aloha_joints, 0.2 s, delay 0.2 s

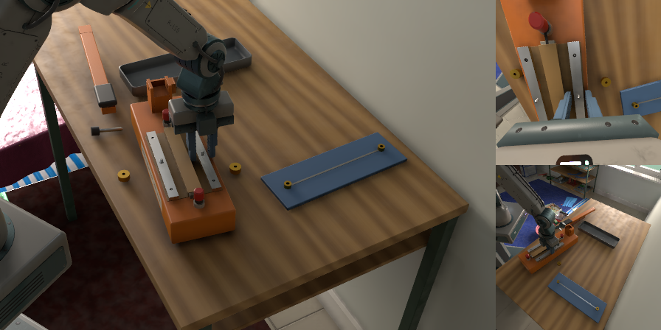R joints 52 28 29 116 -21 40 -59, 451 -223 76, 1 0 -100, 76 -65 1, 26. Torso joints 451. Base. Camera -327 -757 909, 64 36 -68, 52 -86 4
[0.915, 0.484, 0.511, 2.029, -0.373, 0.704, -1.035, 0.24, 0.451, 0.000, 0.000, 0.000]

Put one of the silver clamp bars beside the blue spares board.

[0.914, 0.488, 0.509, 2.028, -0.372, 0.701, -1.032, 0.00, 0.451, 0.000, 0.000, 0.000]
